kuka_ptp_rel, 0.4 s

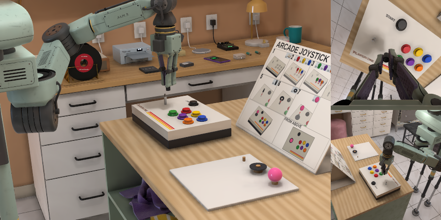R joints -66 109 68 100 -114 -107 111, 668 95 153, 0 0 -100, 47 -88 0, 12. Torso joints 585. Base. Camera -42 -1439 602, 39 87 -31, 90 -43 -5

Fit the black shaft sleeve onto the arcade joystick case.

PTP_REL {A1 -2.51, A2 -1.65, A3 1.71, A4 -2.26, A5 2.71, A6 0.30, A7 5.83}
GRIP(0.3)
